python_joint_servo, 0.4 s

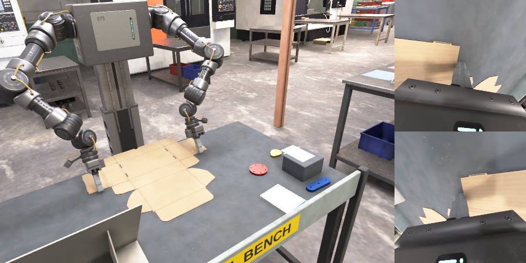R joints 60 38 -114 86 -22 -37 33, 530 -298 15, 44 0 -90, -90 0 -44, 0. L joints 61 25 -113 84 -32 -44 47, 529 188 15, 44 0 -90, 90 0 44, 0. Torso joints 915. Base. Camera 1476 -388 680, -77 46 -45, 53 84 -5
right.servo_j([1.047, 0.669, -1.986, 1.503, -0.387, -0.649, 0.580])
right.gripper.move(0.000)
left.servo_j([1.058, 0.430, -1.980, 1.473, -0.561, -0.767, 0.816])
left.gripper.move(0.000)
torso.move(0.915)
base.move(0.000, 0.000, 0.000)

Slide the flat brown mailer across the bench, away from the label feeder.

right.servo_j([1.016, 0.718, -2.004, 1.613, -0.342, -0.732, 0.565])
left.servo_j([1.039, 0.458, -2.007, 1.586, -0.558, -0.859, 0.858])
